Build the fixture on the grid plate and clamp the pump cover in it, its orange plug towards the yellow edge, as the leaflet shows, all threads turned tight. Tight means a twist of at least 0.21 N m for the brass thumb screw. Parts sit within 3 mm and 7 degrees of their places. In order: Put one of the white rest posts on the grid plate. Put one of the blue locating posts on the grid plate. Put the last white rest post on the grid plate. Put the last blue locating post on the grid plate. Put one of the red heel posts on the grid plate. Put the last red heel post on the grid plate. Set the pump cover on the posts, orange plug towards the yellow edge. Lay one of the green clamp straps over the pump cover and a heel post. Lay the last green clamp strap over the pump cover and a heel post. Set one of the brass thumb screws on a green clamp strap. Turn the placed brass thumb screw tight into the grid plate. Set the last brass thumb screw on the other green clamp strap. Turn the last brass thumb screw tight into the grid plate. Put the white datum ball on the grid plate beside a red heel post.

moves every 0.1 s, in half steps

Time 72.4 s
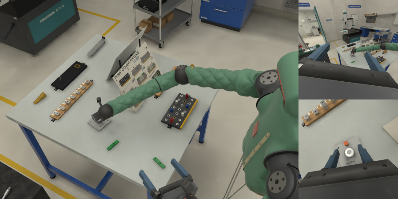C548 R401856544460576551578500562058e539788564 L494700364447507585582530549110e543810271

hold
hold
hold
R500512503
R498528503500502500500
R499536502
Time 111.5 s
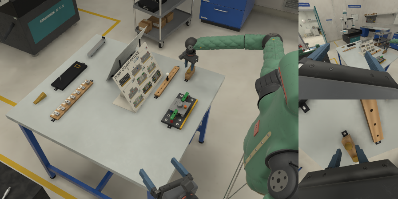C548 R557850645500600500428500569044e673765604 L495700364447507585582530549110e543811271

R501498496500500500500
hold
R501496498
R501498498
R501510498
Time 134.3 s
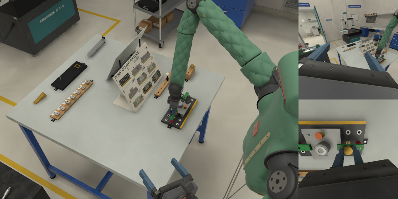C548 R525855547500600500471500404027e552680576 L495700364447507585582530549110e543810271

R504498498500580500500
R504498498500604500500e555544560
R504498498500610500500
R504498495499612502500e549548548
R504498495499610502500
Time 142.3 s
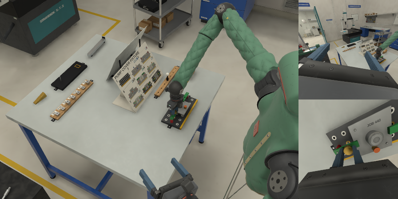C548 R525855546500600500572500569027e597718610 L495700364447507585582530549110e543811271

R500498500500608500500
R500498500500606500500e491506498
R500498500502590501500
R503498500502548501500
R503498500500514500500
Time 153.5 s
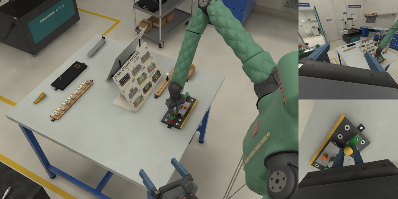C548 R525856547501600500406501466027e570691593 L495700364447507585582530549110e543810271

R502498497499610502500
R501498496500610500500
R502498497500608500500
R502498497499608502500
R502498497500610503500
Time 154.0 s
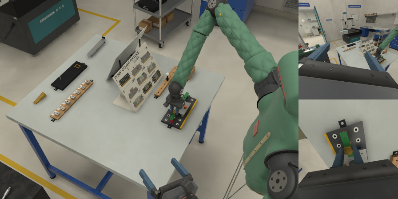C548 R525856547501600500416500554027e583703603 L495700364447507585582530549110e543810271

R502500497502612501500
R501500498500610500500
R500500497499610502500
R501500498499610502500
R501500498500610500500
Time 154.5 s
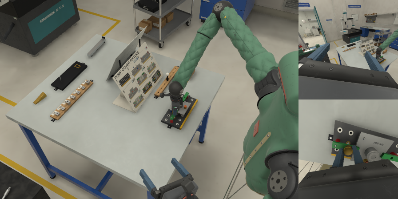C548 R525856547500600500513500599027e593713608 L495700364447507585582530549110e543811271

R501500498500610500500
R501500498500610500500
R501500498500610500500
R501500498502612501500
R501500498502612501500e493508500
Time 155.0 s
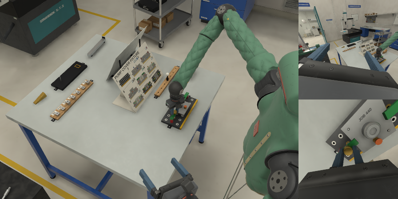C548 R525856547500600500586500551027e598719610 L495700364447507585582530549110e543811271

R501500498500612500500e485500496
R501500498500610500500e481496495
R502498497499588502500e484496495
R501498498500548500500
R503498500
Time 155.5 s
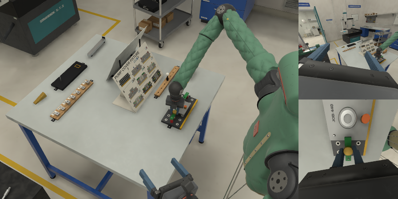C548 R525856546500600500596500471027e598719610 L495700364447507585582530549110e543811271

hold
hold
R503498500500502500513
hold
hold
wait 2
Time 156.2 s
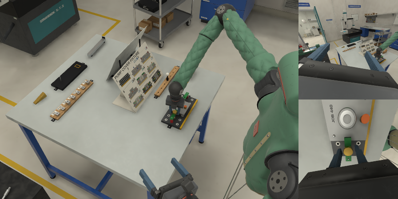C548 R525856547500600500596500470040e598719610 L495700364447507585582530549110e543810271

hold
R501496498
R500496500500498500500
R498492506500496503500
R493490515502494504500e506506502
R489486521502492504500e510508503
R486482527502490504500e509500502
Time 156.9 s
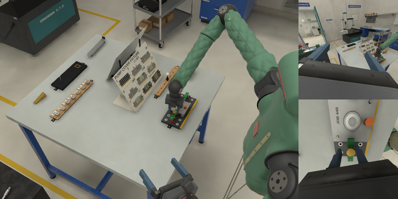C548 R524855549499600500597501474042e601721611 L495700364447507585582530549110e543811271

R478476539505486506500e519502505
R468468551507484510500e526504505
R464466556507482510500e531506506
R476468557507480510500e536508505
R482466559508480509500e547512508
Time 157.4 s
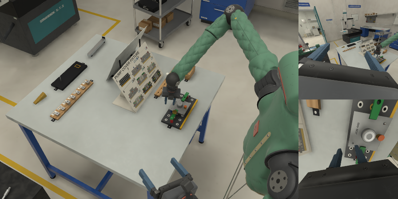C548 R517849562492600504599508490040e612723613 L494700364447507585582530549110e543811271

R484462566508478509500e548516507
R485458572508476509500e549518505
R489458577511476509500e546520503
R489456583512474507500e549522502
R494456586512472507500
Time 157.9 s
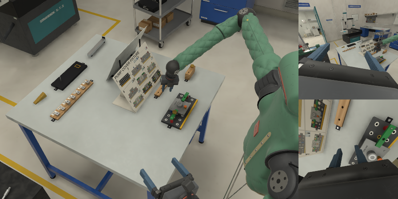C548 R513838582483598509598516514040e631730615 L495700364447507585582530549110e543811271

R502456590514472505500
R508454592514472505500
R515456592512472504500
R523460591513474503500
R532464590514474501500
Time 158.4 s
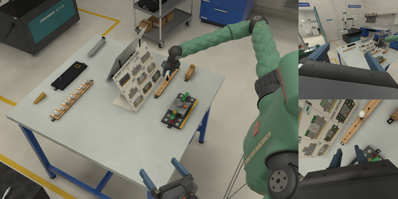C548 R515827608476596514590517540040e650743613 L495700364447507585582530548110e543811271

R536466591514472501500
R541472587513472500500
R547476584513472500500
R553482579511474499500e543548480
R556488571510474497500e540554478
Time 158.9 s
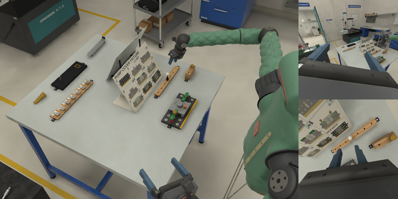C548 R526821632472594518576511564040e667759607 L495700364447507585582530549110e543811271

R557492567510474497500e537556475
R558498560508476499500e532554474
R560504554507476498500e528554474
R561508549507478498500e524556473
R558512542505478496500e521554473
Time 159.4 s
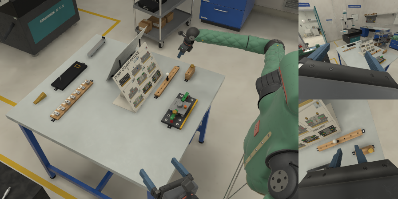C548 R542822649470594517560505580040e678776599 L495700364447507585582530548110e543811271

R556516536505478496500e515552474
R552516530504480498500e512548474
R549516525503482500500e511542476
R544518519501484498500e507538478
R539516515501486498500e505536481
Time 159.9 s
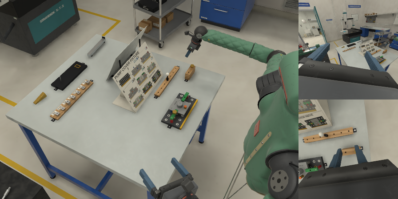C548 R555828657469594514544502590040e683789591 L495700364447507585582530549110e543811271

R533514513503488500500e502530484
R531516509501490498500e502526484
R524510506501492498500e499518489
R516506502501494498500e498514493
R512502501502496501500
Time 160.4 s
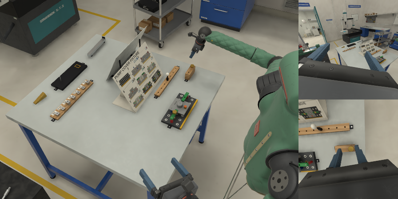C548 R562832660468594512536500593040e685796586 L495700364447507585582530549110e543811272

hold
R504498498500500500500
R502496497
hold
hold
hold
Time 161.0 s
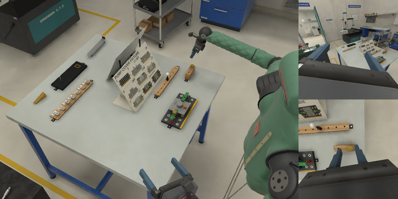C548 R563832660468594512535500594040e685797586 L495700364447507585582530549110e543811271

R502498497501492498500
R502502497502484497500
R502506497504474495500
R501508496503466492500
R502508494503464492500
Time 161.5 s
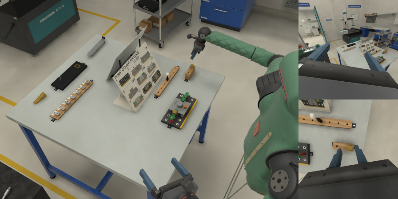C548 R563834660470595508517497598040e685794588 L495700364447507585582530549110e543811271

R504508495503464492500
R504508495503464492500
R504506495505462491500
R504508495506464492500
R504508495505464494503
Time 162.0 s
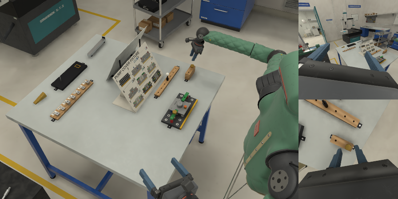C548 R563838659476597502479493597040e684788591 L495700364447507585582530549110e543811271

R504508495503462492500
R504508498503464492500
R504508498503464492500
R504508495503464492500
R504508495505464491500
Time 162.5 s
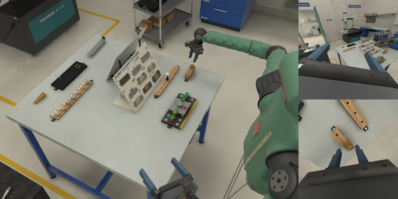C548 R564841659483599498446493584043e682782595 L495700364447507585582530549110e543811271

R505508496505464491500
R504506498503464492500
R504508498505462494500
R502508497505462494500
R505508496503464492500
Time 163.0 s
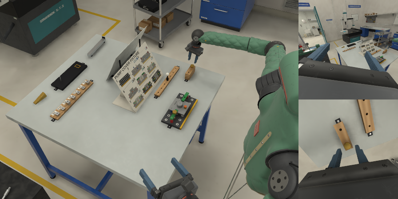C548 R564844659490600498422494563043e679776598 L495700364447507585582530549110e543811271

R505508496503464492500
R504508498505464491500
R503506500505464491500
R504506498505468494500
R504508498504476495500
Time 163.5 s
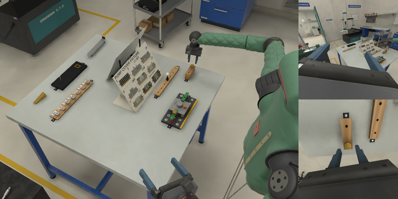C548 R565847659499600499406499534043e676771601 L495700364447507585582530549110e543811271

R504508498502484497500
R502506497501492498500
R502506497
hold
R501498498
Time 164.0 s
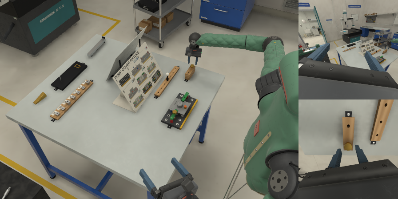C548 R565850659500600500404500527043e675770602 L495700364447507585582530549110e543811271

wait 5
R501494496
hold
R502496497
hold
hold
R504512498
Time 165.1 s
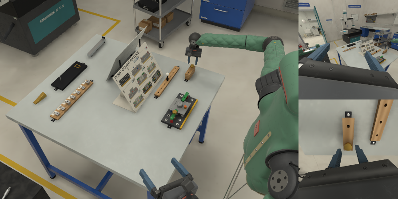C548 R565850659500600500404500527043e675770602 L495700364447507585582530549110e543811271

R503528500499498502500
R503532500
R503526500500500500500
R502512497
hold
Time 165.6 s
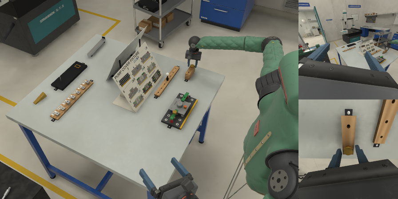C548 R565858659500600500403500526043e674770602 L495700364447507585582530549110e543811271

hold
R502496497500500500460
R501496498500500500460
R501496498500500500460
R501496498500500500468
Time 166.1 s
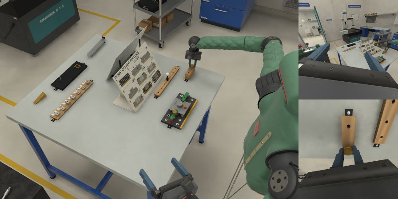C548 R565857659500600500404500526027e673770602 L495700364447507585582530549110e543811271

hold
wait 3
R502478497
R502460497
R501446496
R501440496
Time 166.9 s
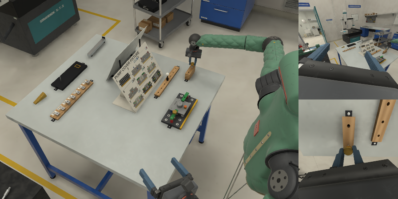C548 R565851659500600500403500526027e675770602 L495700364447507585582530549110e543811271

R502440497500496500500
R500442493500490500500
R496448476500480500500
R490452454500470500500
R488466440500464500500
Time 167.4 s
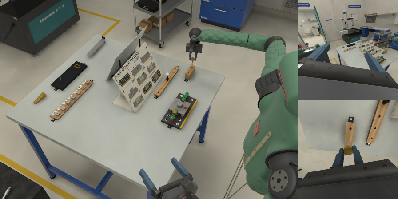C548 R564838656500600500401500516027e678769601 L495700364447507585582530549110e543811271

R484478429500462500500
R482490428500464500500
R482494428500464500500
R485498428498464499500e494516498
R483498427498464499500e494526495
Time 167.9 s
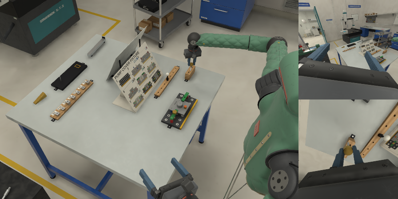C548 R560835638500600501402500481027e680771600 L495700364447507585582530549110e543811271

R482498428499462502500
R483498427499462502500
R483498427500464500500
R483498427500464500500
R484498429500464500500
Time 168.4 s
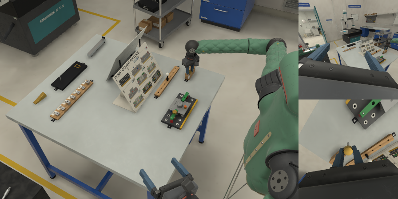C548 R554836616500600500416500445027e679771600 L495700364447507585582530549110e543811271

R484498429499464502500
R483498427499464502500
R484498429500464500500
R482496428500464500500
R482498428498464499500
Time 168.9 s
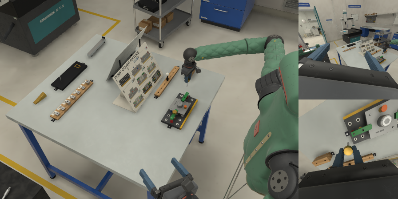C548 R549836598500600500440500420027e675767603 L495700364447507585582530549110e543811271

R484500429498464499500e459462524
R485502431500466500500e459458524
R490508444499472502500e463464519
R492510461499478502500
R496514479
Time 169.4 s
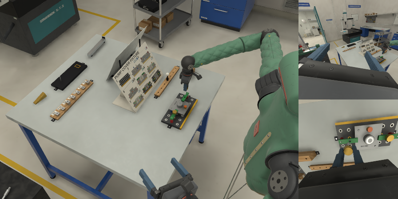C548 R545839582500600500465500406027e667759607 L495700364447507585582530549110e543811271

R500512493500496500500
R504506498
hold
hold
hold
hold
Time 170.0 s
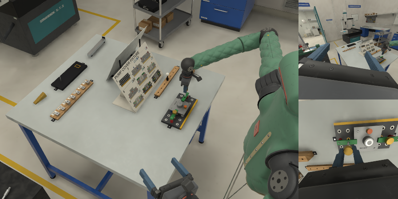C548 R545841581500600500466500406027e666758608 L495700364447507585582530549110e543811271

hold
R501496498
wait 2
R501500496
R500504497
R500508497
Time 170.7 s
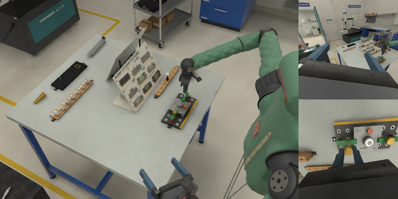C548 R545842581500600500466500406027e665758608 L495700364447507585582530549110e543811271

R501508498
R501508498
R504506498
R504502498
hold
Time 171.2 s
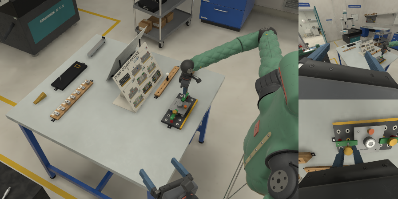C548 R545845582500600500466500406027e664757608 L495700364447507585582530549110e543811271

hold
hold
R502510497
R502524497
R501530498
R501528498
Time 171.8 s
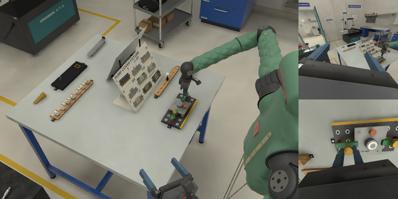C548 R545850581500600500466500406027e661755609 L495700364447507585582530549110e543811271

R504522498
R504514498
R504510498
R502506497
hold
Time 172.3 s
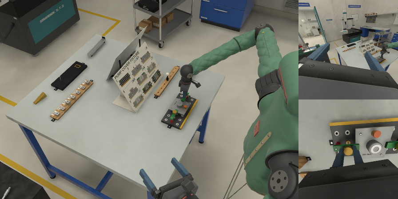C548 R545854581500600500466500406027e659753610 L495700364447507585582530549110e543811271

hold
hold
R502502497500546500500e486492505
R502502497500592500500e490500503
R502502497500608500500
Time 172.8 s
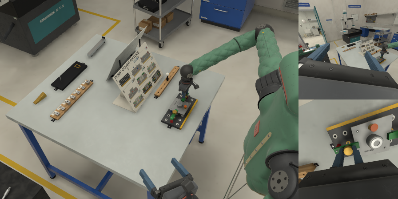C548 R545854581500600500438500422027e659754610 L495700364447507585582530549110e543811271

R504502498500614500500e496510499
R504502498500612500500
R504502498500612500500
R502502497500612500500
R502502497500612500500
